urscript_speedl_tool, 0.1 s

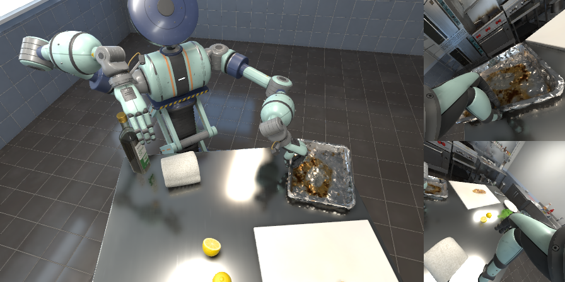R -235 538 588, 0 100 0, 49 0 -87, 96, tips 15 -12 123, 21 106 124, 4 106 125, -13 107 122. L 276 807 631, 0 100 1, -100 0 -1, 9, tips 14 -28 125, 21 -49 124, 4 -54 126, -12 -56 122. Camera 842, -4 72 69, 100 5 0

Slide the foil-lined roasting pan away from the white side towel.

speedl(in_tool([0.000, 0.000, 0.000, 0.00, 0.00, 0.00]), a=5) # right
rq_move(0) # right
set_thumb([0.000, 0.000, 0.000]) # right
set_index([0.000, 0.000, 0.000]) # right
set_middle([0.000, 0.000, 0.000]) # right
set_ring([0.000, 0.000, 0.000]) # right
speedl(in_tool([0.021, -0.060, -0.001, 0.00, 0.00, -0.45]), a=5) # left
rq_move(255) # left
set_thumb([0.000, 0.000, 0.000]) # left
set_index([0.000, 0.000, 0.000]) # left
set_middle([0.000, 0.000, 0.000]) # left
set_ring([0.000, 0.000, 0.000]) # left
